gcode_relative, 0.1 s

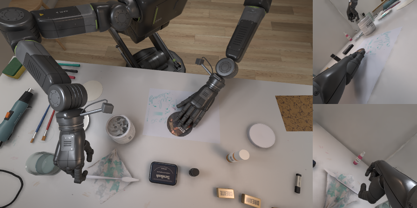R 535 -603 863, 28 -20 -94, 75 -56 35, 13, tips 17 27 107, 17 67 108, 6 44 74, -10 40 66, -21 39 59. L 552 -179 713, 4 -24 -97, -17 95 -25, 30, tips 56 -104 75, 27 -144 97, 4 -154 100, -18 -145 97, -40 -123 85. Camera 689 -434 1381, -35 21 -91, 59 80 -4

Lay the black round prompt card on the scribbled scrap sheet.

T1 G91 G1 X0.0 Y0.0 Z0.0 A0.0 B0.0 C0.0 S28.8
T1 M100 (thumb) 0.5 -10.0 8.1
T1 M100 (index) 0.5 11.2 7.8
T1 M100 (middle) -1.0 5.5 15.6
T2 G91 G1 X0.0 Y0.0 Z0.0 A0.0 B0.0 C0.0 S28.2
